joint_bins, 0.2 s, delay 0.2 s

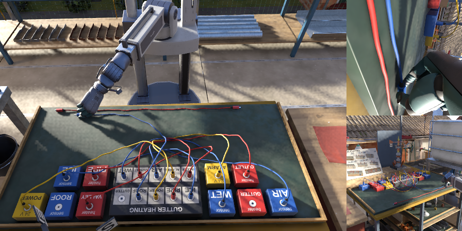R joints 25 87 34 -38 -36 -22, 616 -368 32, -5 -79 -61, 100 -4 -4, 0, tips 15 42 121, 16 64 122, 7 34 71, -8 29 64, -17 31 56. Torso joints 575. Base. Camera 1339 -4 849, -64 4 -77, 6 100 0

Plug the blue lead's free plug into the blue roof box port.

127 133 127 131 124 124 0 127 122 131 126 135 131 128 128 128 128 128 128 128 129 127 128 128 128 128
